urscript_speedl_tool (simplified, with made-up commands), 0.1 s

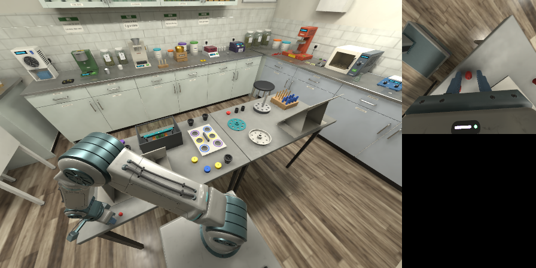R -444 757 164, 0 100 0, -97 0 24, 36. Base. Camera 1622, 0 71 71, 100 0 0

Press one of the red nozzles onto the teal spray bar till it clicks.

speedl(in_tool([-0.003, -0.001, 0.002, 0.00, 0.00, 0.00]), a=5)
rq_move(172)
set_base([0.000, 0.000, 0.00])
